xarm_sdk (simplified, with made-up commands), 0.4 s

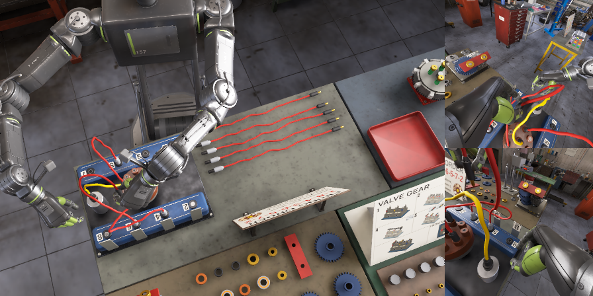R 607 -283 158, -15 34 -93, 91 41 1, 13, tips 15 28 124, 15 67 125, 7 44 74, -10 40 66, -22 39 59. L 597 -127 296, -42 -55 -72, -90 37 24, 0, tips 6 -37 123, 16 -59 126, 7 -45 63, -10 -43 56, -22 -42 51. Base. Camera 998 120 1458, -39 5 -92, 11 99 0
right.set_servo_cartesian([607.0, -283.3, 158.2, 179.4, -21.9, 114.6])
right.set_gripper_position(111)
right.move_thumb(15.2, 27.7, 124.0)
right.move_index(15.4, 66.6, 125.0)
right.move_middle(6.5, 43.9, 74.1)
right.move_ring(-9.8, 39.9, 66.0)
right.move_little(-21.7, 39.5, 59.4)
left.set_servo_cartesian([597.1, -126.9, 295.8, 161.8, -40.6, -100.6])
left.set_gripper_position(0)
left.move_thumb(6.2, -37.0, 123.2)
left.move_index(16.5, -59.3, 126.0)
left.move_middle(6.7, -44.7, 62.8)
left.move_ring(-10.0, -42.9, 55.7)
left.move_little(-21.6, -41.6, 50.8)
base.move(0.0, 0.0, 0.0)

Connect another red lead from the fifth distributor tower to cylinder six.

right.set_servo_cartesian([606.9, -282.8, 158.2, 179.4, -21.9, 114.6])
right.set_gripper_position(109)
right.move_thumb(15.1, 27.4, 124.0)
right.move_index(14.9, 66.7, 125.3)
right.move_middle(6.4, 43.9, 74.2)
right.move_ring(-9.9, 39.8, 66.0)
right.move_little(-21.3, 39.6, 58.6)
left.set_servo_cartesian([593.0, -124.6, 257.4, 160.0, -44.9, -98.8])
left.move_thumb(10.4, -48.1, 120.4)
left.move_index(17.8, -48.0, 122.4)
left.move_middle(6.6, -44.3, 63.2)
left.move_ring(-9.9, -42.6, 55.6)
left.move_little(-20.9, -40.9, 51.3)
